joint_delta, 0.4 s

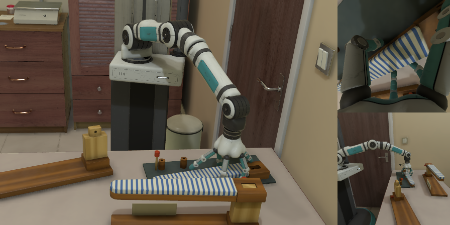R joints -34 67 48 0 65 11, 659 408 834, 0 -1 -100, 92 39 0, 84, tips 0 -50 147, 113 -37 129, 29 41 146, -29 40 147, -113 -37 128. Torso joints 652. Base. Camera 1856 264 1629, -90 -5 -44, -9 99 6

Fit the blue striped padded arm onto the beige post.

R500500500501499499467t500516500i499501500m491488500r510487500l500501500 B500500500
